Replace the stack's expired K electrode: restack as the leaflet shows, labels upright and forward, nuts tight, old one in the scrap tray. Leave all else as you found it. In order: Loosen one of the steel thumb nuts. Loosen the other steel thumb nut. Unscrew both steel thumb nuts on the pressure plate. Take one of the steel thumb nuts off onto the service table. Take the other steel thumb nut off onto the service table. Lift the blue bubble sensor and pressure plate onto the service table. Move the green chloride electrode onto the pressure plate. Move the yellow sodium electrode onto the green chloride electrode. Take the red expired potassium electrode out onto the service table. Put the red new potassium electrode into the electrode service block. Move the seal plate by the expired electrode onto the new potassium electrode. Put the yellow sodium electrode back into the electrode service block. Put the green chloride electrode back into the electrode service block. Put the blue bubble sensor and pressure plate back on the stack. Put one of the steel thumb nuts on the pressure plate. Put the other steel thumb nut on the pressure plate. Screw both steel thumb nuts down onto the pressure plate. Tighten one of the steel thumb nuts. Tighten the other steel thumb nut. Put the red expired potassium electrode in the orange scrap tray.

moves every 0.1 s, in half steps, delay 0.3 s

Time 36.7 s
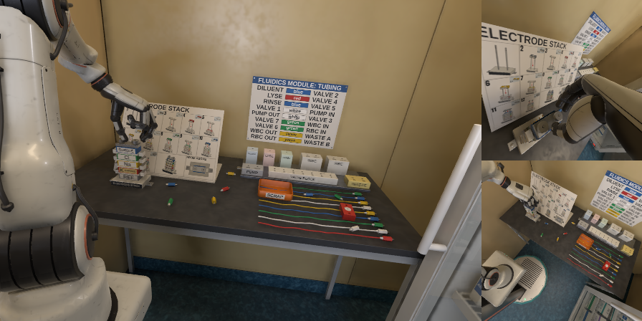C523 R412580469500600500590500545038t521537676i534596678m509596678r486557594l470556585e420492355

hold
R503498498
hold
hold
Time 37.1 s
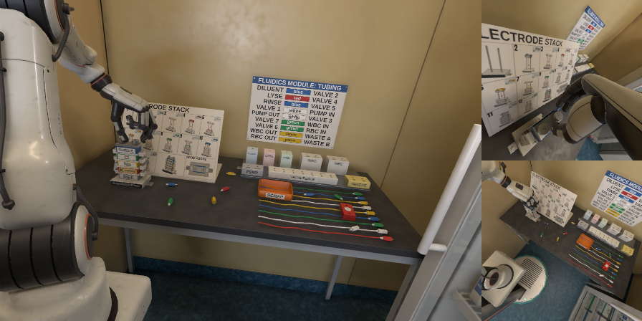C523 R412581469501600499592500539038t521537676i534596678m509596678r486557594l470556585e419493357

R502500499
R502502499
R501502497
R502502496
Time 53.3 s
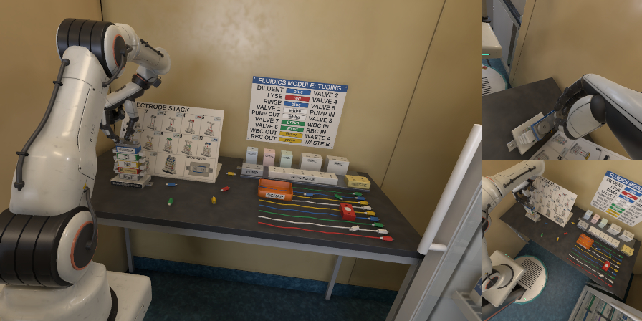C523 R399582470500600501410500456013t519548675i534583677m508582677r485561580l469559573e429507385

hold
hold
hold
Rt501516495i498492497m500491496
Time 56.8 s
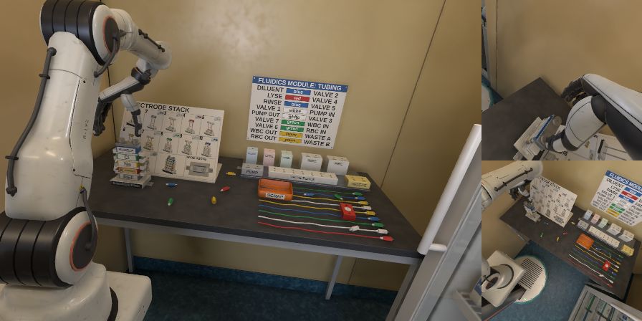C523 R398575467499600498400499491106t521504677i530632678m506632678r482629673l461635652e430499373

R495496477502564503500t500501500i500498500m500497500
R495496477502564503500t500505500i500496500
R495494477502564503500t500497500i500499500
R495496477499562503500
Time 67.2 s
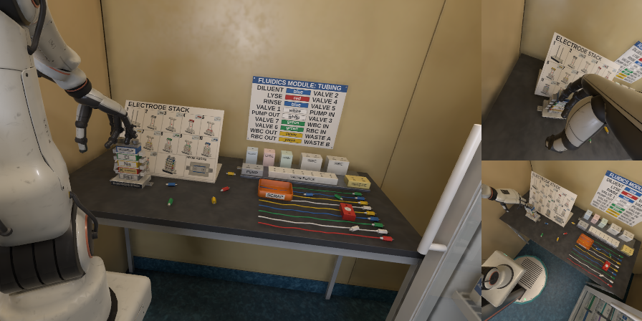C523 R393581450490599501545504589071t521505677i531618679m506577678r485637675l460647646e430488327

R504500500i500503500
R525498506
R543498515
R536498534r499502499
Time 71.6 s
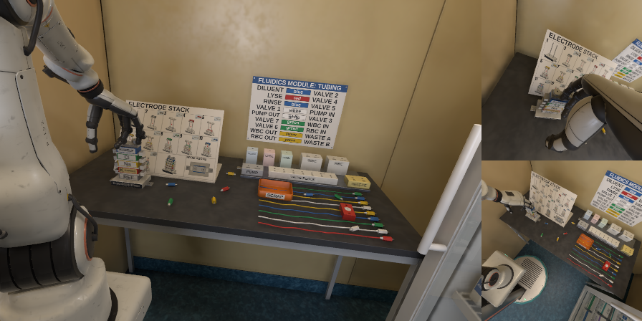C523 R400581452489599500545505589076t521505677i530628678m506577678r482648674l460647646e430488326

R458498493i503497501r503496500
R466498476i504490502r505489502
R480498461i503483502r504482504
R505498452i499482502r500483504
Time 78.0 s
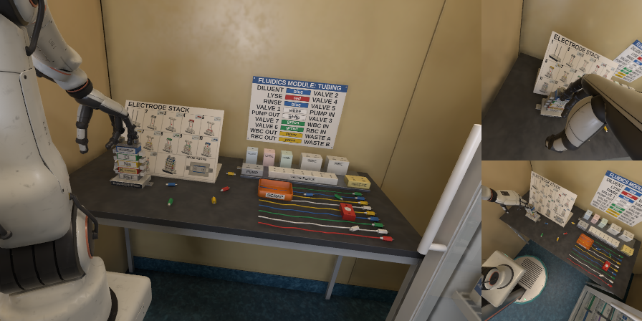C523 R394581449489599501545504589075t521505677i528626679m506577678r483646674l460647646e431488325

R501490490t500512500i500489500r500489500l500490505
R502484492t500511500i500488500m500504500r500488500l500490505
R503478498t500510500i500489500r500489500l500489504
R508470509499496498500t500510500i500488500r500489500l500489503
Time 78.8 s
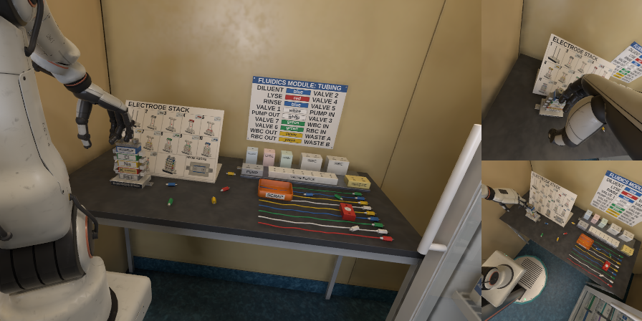C523 R394576448490600500544504590059t521522677i530612678m506594678r482630673l461626655e432488324

R560508569504466491500t500508500i500494500r500488500l500488500
R553506557505470492500t500508498i500494498m500497499r500487500l500486500
R540502541503478493500t499500500i500497500m500500501r500499500l500499500
R521500522502490496500t500502499i500498500m500499500r500497500l500498500
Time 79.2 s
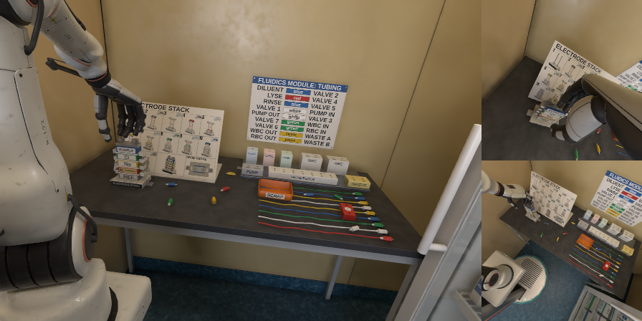C523 R403575459496600498526503597040t522534677i530597678m506594678r482614673l461611655e429488329

R509500506t501512497i500494499m500498499r500493500l500497500
Rt500499500i501500500m500500499r500493500
Rt499496502i500503501m500502501r500492500
Rm500502501
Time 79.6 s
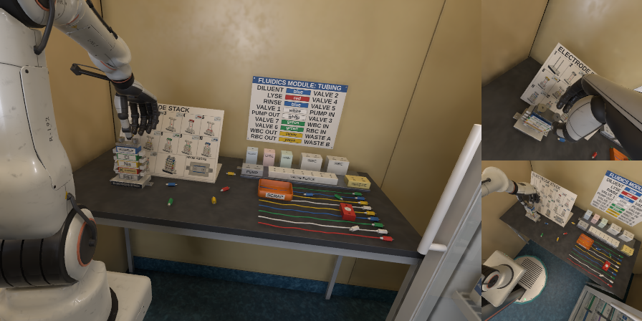C523 R411576469500600498509502600033t521539676i530593678m506593678r482606673l461603655e428488336

Ri500502500
hold
R499498498
hold
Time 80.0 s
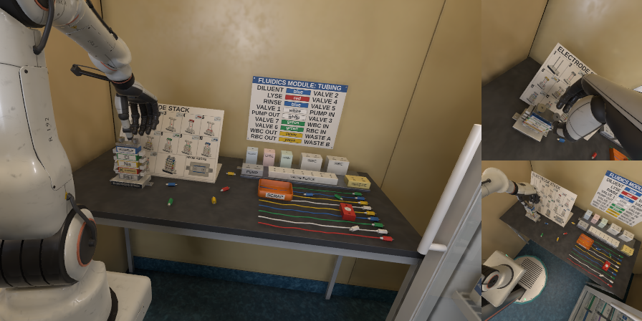C523 R412576468501600499509501600033t521539677i530593678m506594678r482596673l461598655e428488336

hold
hold
R502510499500514500500t500507499i500496500m500495500r500494500l500495500
R500520500500528500500
R499524498500532500500t500506500i500495500m500495500r500494500l500495500
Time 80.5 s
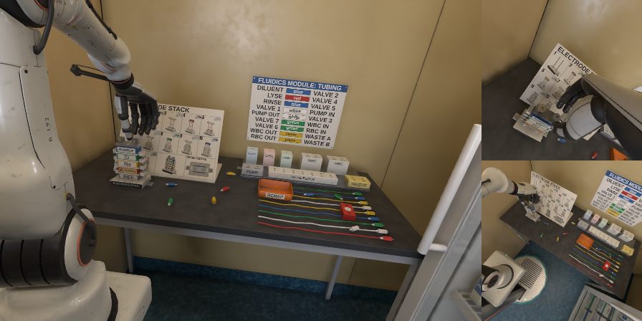C523 R411576468501600499510501600033t521539677i530594678m506594678r482595673l461598655e428488336

R502518499500532500500t500504500i500495500m500495500r500494500l500494500
R502510499500526500500t500504500i500495500m500495500r500494500l500494500
R500504500499518498500t500505500i500495500m500499500r500494500l500494500
R499500498499510498500t500499500i500495500m500501500r500494500l500494500
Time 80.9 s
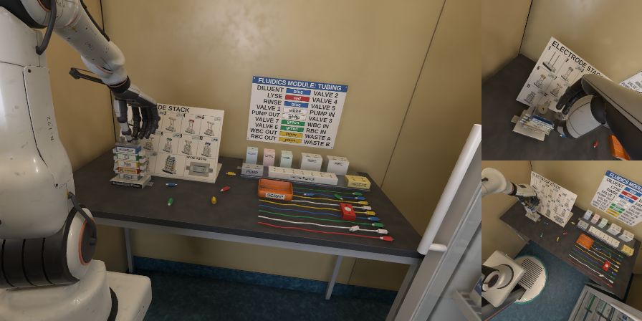C523 R411579468500600499526501597022t521545677i530589678m506588678r482589673l461593655e427488337

Rt501503499i500499500m500497499r500497500
Rt502509497i499497498m500495498
R501500497500496500500t502515496i499494498m500494498
R502500496500490500500t501514496i499493498m500494498
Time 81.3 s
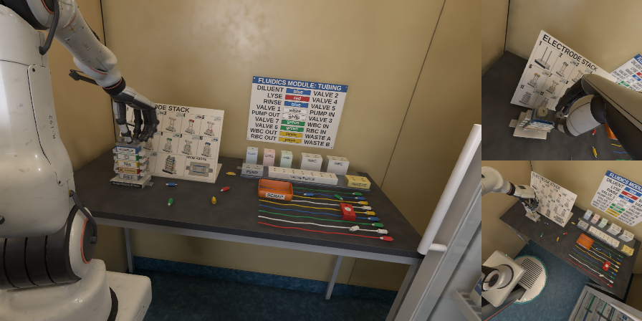C523 R411581469500600499540501592017t521547677i530584679m506587678r482581673l461585655e426488340

R502498496500480500500t501514496i500493498
R503498498500470500500i500492497m501493498
R502498496501462502500t500513496
R502498496501456502500
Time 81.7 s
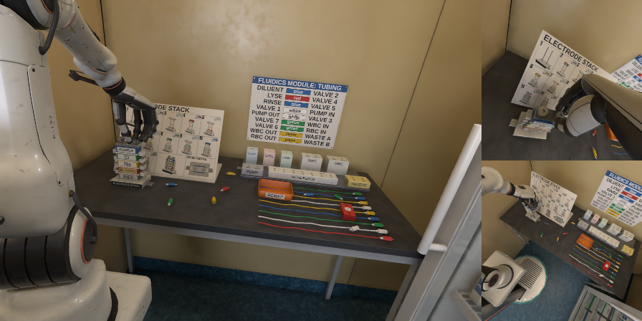C523 R411581469501600499537501593014t522550676i530585678m505586678r482580673l461582655e427488339

R502496496500456500500
R503496498500456500500
R503496498501456502500
R503496498501458502500
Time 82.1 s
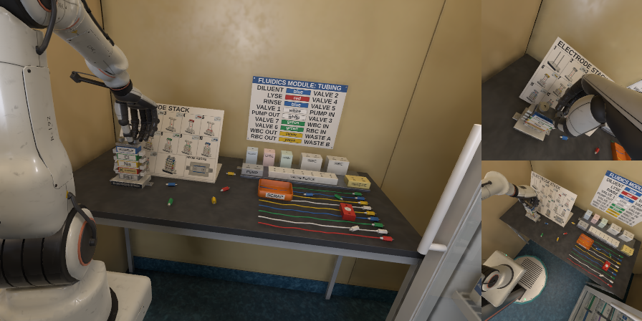C523 R411581468501600499511501599014t522550676i530584678m506586678r482580673l461582655e428488337

R503494498501462502500
R503494498499478503500
R503494501499492503500
hold
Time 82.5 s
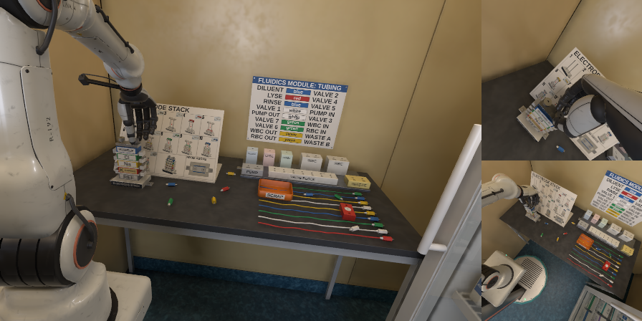C523 R411581468502600499478501598014t522550676i530584678m506586679r482580673l461582655e429488338

R502494499
hold
hold
R501492497
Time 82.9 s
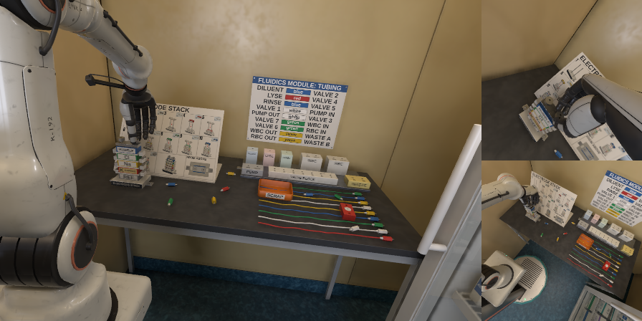C523 R411581468501600499468502595014t522549676i530584678m506585679r482580673l461582655e429488339

hold
R501492497t498513496
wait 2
R503496498
R503500498500498500500
R502500496500484500500
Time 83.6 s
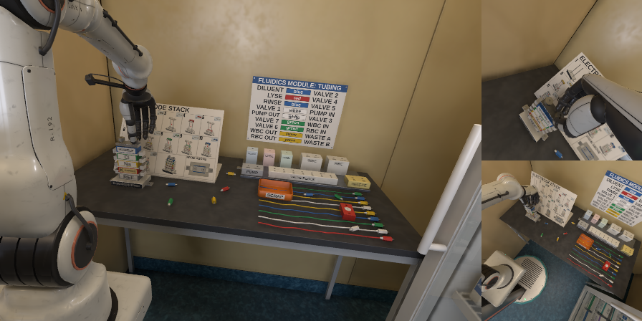C523 R411580468501600499468501595014t522550676i530584678m506586679r482580673l461582655e429488339

R502500496500470500500
R503500498500460500500
R503500498500456500500
R503500498498454501500
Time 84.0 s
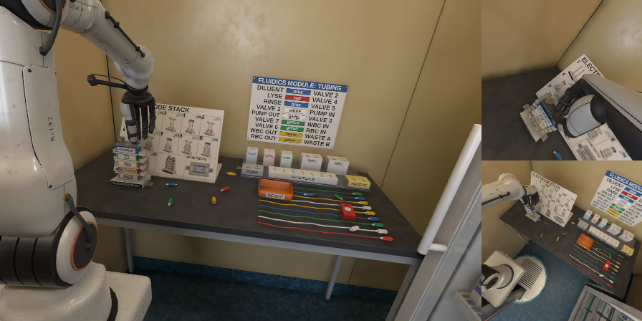C523 R411580468501600499461501592014t521550676i530584678m506586679r482580673l461582655e429488340

R503500498498454501500
R503500498499456503500
R503500498499462503500
R503500498498466501500
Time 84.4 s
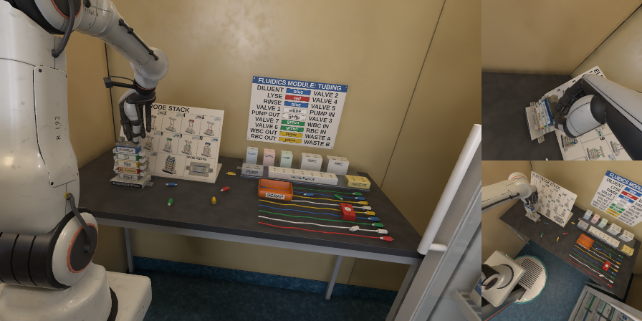C523 R411580468501600499433501574014t521550676i530584678m506586679r482580673l461582655e430489346

R502498499497472499500i499494498m500492496
R502498499498484501500
R501500497498494501500
hold
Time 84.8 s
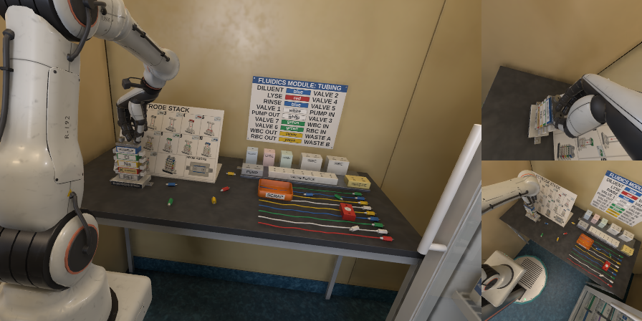C523 R412580468501600500415501553014t521549676i530583677m506586679r482580673l461582655e432491354

hold
Rt499509497i500497499m501494497
hold
hold
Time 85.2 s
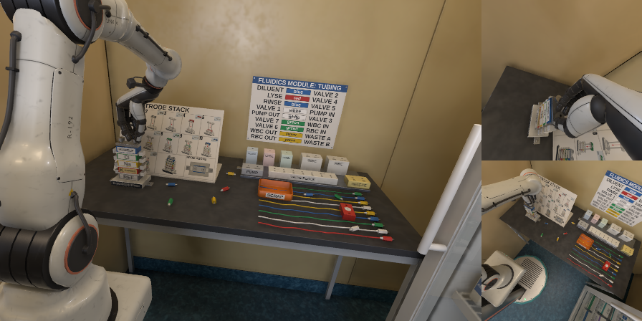C523 R412580468501600499413501549014t521549676i530583677m505585678r482580673l461582655e432492356

R502496499m500494498
R502494499
R501490497
R502480496
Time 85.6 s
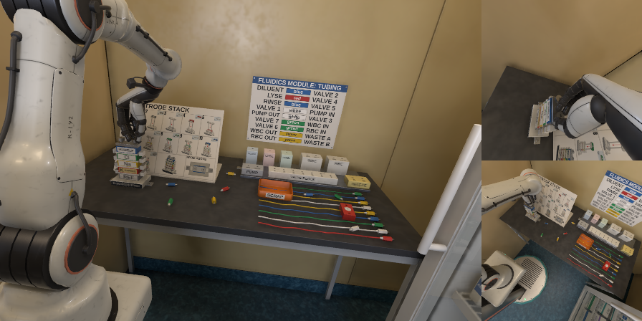C523 R412580468500600499413501549015t521549676i530583677m506586678r482580673l461582655e432492356

R502464496500502500500
R506456491500514500500
R515458479500532500500
R524480466500546500500
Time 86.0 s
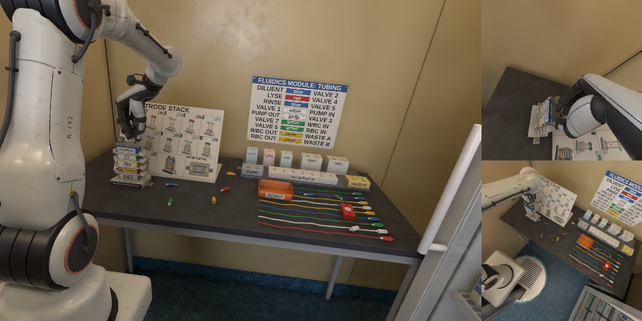C523 R412577467501600499413501549015t520549676i530583677m505586678r482580673l461582655e432492356

R529506460502556499500t500511497i500496499m501493497
R529528460502560499500t500513497i500495499
R529534460502560499500t500514496
R529538460502558499500m500492496
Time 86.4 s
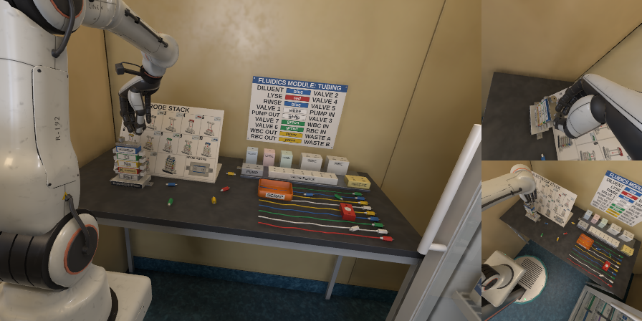C523 R416571463500600499429501570015t520549676i530583677m506586678r482580673l461582655e431489345

R526540462502554499500
R525548465501550497500
R521558470501544497500
R519568474501540497500
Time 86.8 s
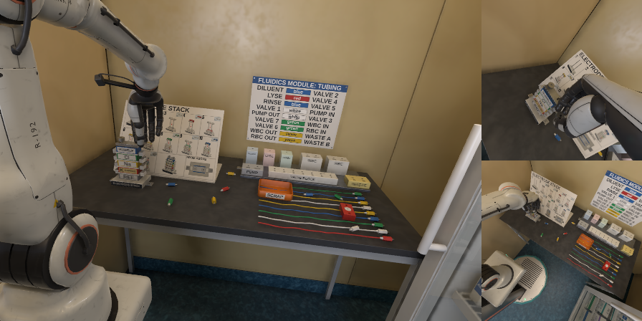C523 R422579455499600499467501594014t521549676i530583678m506586678r482580673l461582655e429488328

R516580476501532497500
R511592484501524497500
R507602489499516498500
R503602493
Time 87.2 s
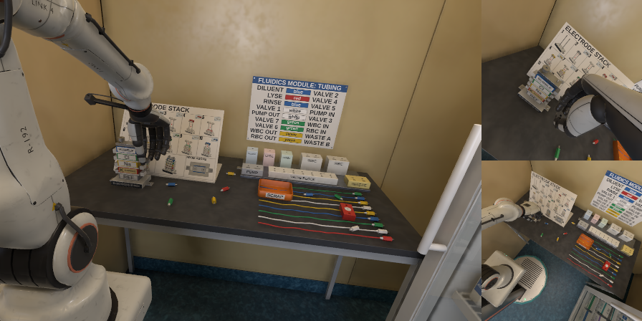C523 R426592449499600500499500600014t521549676i530583678m505586678r482580673l461582655e429488321

R501586494
R502564496502500499500
R503540498
R501526497
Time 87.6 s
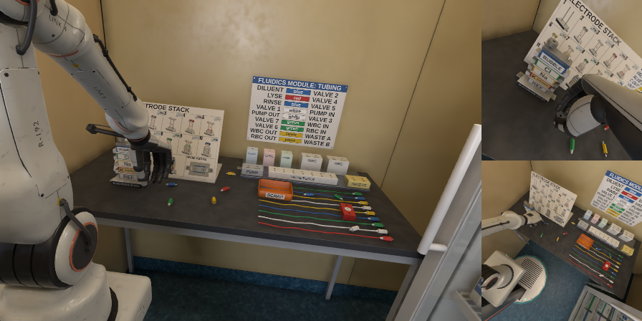C523 R428613447500600499509501600014t521549676i530583678m505586678r482580673l461582655e429488329

R501512497
hold
Rt501513496i499494498m501492497
hold
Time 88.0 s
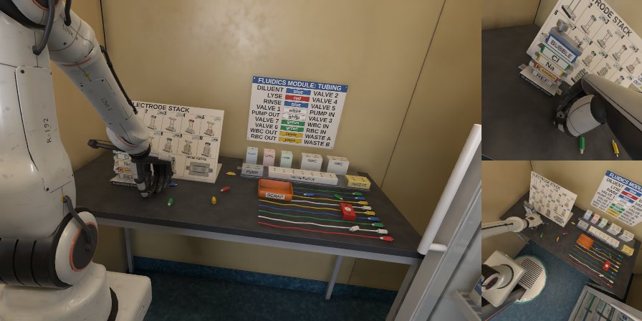C523 R428621446500600500509500600014t520549676i530583678m505586678r482580673l461582655e429488336

Rt501512496i499495498
Rt500506498i500498499m500496498
R502502499t499500500i501500500m499500500
Rt500499500i500501500m500501500r500501500l500501500
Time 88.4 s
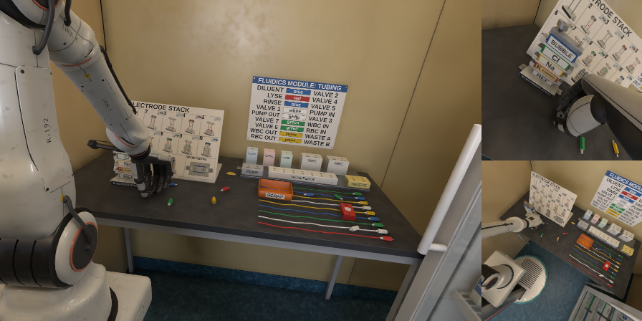C523 R428621446500600500509500600014t521549676i530583678m506586678r482580673l461582655e429488336

Rt500499500i500502500m500502500r500502500l500502500
Rt500498500i500503500m500502500r500503500l500503500
R502498499t500497500i500503500m500503500r500504500l500504500
R502478499t500491500i500507500m500507500r500512500l500510500
R502452499t501491500m500505500r500512500l501511500
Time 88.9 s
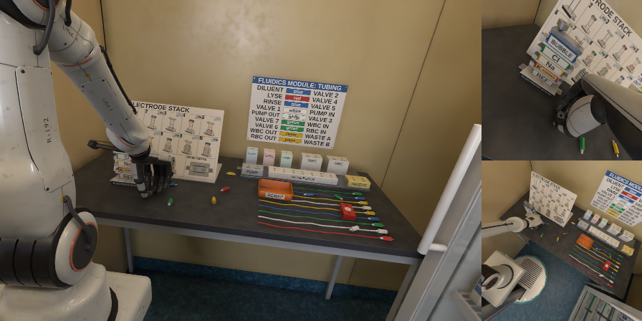C523 R428622446500600500509500600018t521547676i530585678m505588678r482581673l461583655e429488336

R500426500t501495500m500502500l500509500
R500410500
R498402501t500501500i500501500
R497398502497502499500
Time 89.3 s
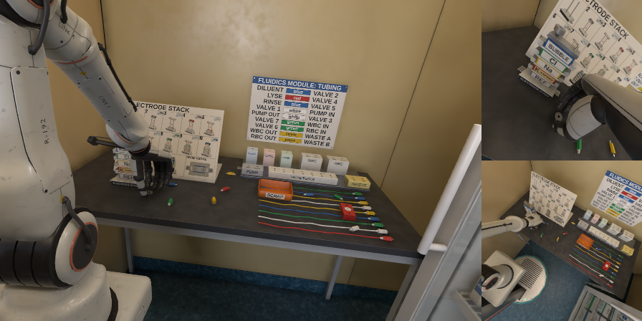C523 R428617446500600500509500600032t521540676i530592678m505594678r482592673l461594655e429488332

R496396505
R496398505498502501500
R496402505500502500500
R496402505499502498500
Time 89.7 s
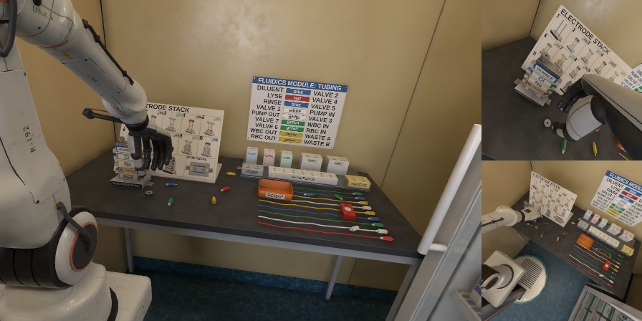C523 R428597447500600500510500600033t521539676i530593678m505594678r482595673l461598655e429488320

R495428503497502499500
R498462504498502501500
R499488503
hold
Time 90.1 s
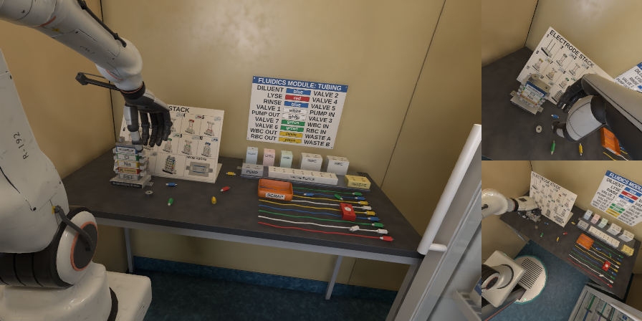C523 R427575448501600500512500599033t521539676i530594678m505594678r482595673l461598655e429489313

hold
R493480504500502500500
R482468513500506500500
R462480529500510500500
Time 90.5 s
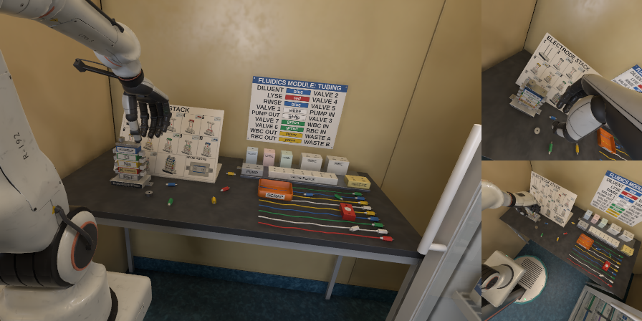C523 R426571448500600499513501599033t521539676i530594678m505594678r482595673l461598655e429489313

R443504545500516500500
R426518559500522500500
R418520564500522500500
R420518560500522500500
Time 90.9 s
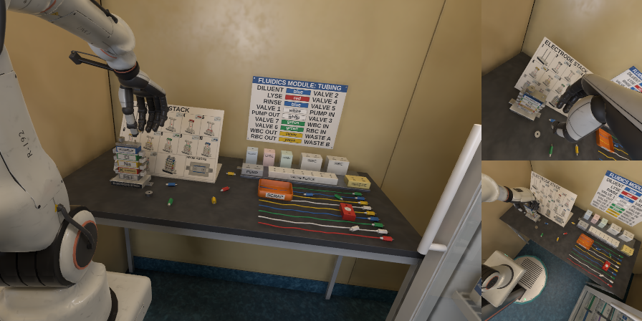C523 R422566451500600499517501599033t521539676i530594678m505594678r482595673l461598655e430489316

R429518552503520501500
R453526534503512501500
R476532518501506502500
R493522504
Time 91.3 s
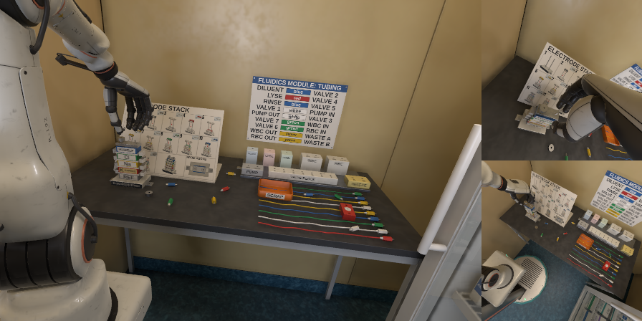C523 R405570464501600498534501594033t521539676i530594678m505594678r482595673l461598655e428488335

hold
hold
hold
hold
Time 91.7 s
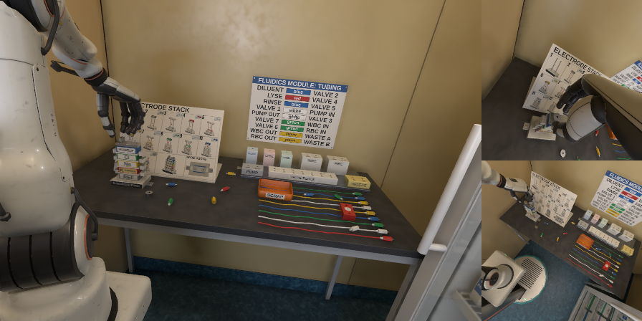C523 R398576470501600499540501592033t521539676i530594678m505594678r482595673l461598655e424489343

R502498499
hold
R503498501
hold
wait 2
